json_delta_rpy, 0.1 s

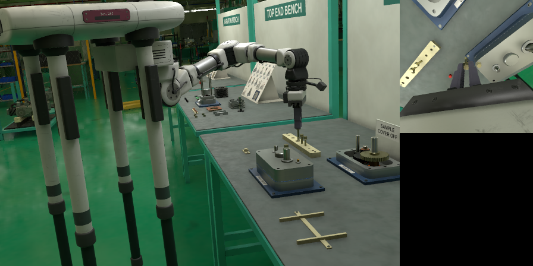R 578 -318 973, 0 0 -100, -81 -58 0, 12. Base. Camera -461 -1304 1309, 53 82 -23, 83 -56 -9

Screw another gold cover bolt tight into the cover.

{"arm": {"position": {"x": -18.6, "y": -11.1, "z": 6.1}, "rotation": {"roll": 0.1, "pitch": -0.1, "yaw": 4.1}, "grip": 0.00}}
